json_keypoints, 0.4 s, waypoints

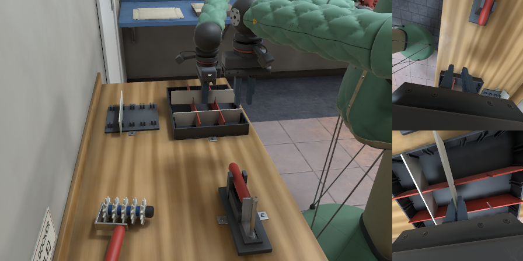R 665 64 919, 3 1 -100, 19 -98 0, 2. L 562 319 1043, 0 0 -100, 98 19 0, 20. Camera 644 1129 1436, 4 -86 -52, -100 -5 1
{"right": {"points": [660.6, 63.7, 1039.1, 662.4, 75.4, 919.2, 666.6, 53.6, 919.2]}, "left": {"points": [562.3, 319.0, 1163.3, 581.4, 323.0, 1043.2, 542.5, 315.3, 1043.4]}}

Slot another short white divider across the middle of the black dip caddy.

{"right": {"points": [665.8, 64.4, 1015.1, 663.8, 74.3, 895.1, 667.6, 54.7, 895.1]}, "left": {"points": [562.7, 319.2, 1163.2, 581.6, 323.2, 1043.2, 542.8, 315.5, 1043.3]}}
